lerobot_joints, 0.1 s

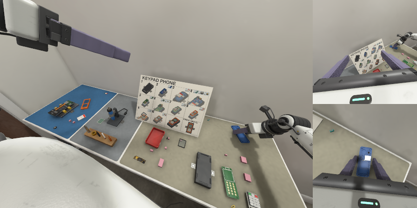R joints 63 26 -65 45 -109 57 -15, 696 -241 17, 37 21 -90, 48 -88 -1, 59. L joints 21 80 47 140 -79 92 35, 357 303 489, 84 -23 -50, -28 -96 -3, 128. Torso joints 380. Base. Head 29 43. Camera 143 40 573, 64 35 -68, 48 -88 0
{"right_j1.pos": 63.5, "right_j2.pos": 25.7, "right_j3.pos": -65.0, "right_j4.pos": 45.0, "right_j5.pos": -108.7, "right_j6.pos": 57.5, "right_j7.pos": -15.5, "right_grip.pos": 46, "left_j1.pos": 21.4, "left_j2.pos": 80.1, "left_j3.pos": 46.9, "left_j4.pos": 139.9, "left_j5.pos": -79.0, "left_j6.pos": 92.4, "left_j7.pos": 34.9, "left_grip.pos": 100, "t1.pos": 380.1, "forward.pos": 0.0, "left.pos": 0.0, "turn_left.pos": 0.0, "pan.pos": 28.9, "tilt.pos": 42.8}

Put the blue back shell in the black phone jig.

{"right_j1.pos": 63.5, "right_j2.pos": 25.7, "right_j3.pos": -65.0, "right_j4.pos": 45.0, "right_j5.pos": -108.7, "right_j6.pos": 57.5, "right_j7.pos": -15.4, "right_grip.pos": 36, "left_j1.pos": 21.4, "left_j2.pos": 80.1, "left_j3.pos": 46.9, "left_j4.pos": 139.9, "left_j5.pos": -79.0, "left_j6.pos": 92.4, "left_j7.pos": 34.9, "left_grip.pos": 100, "t1.pos": 380.1, "forward.pos": 0.0, "left.pos": 0.0, "turn_left.pos": 0.0, "pan.pos": 28.9, "tilt.pos": 42.8}
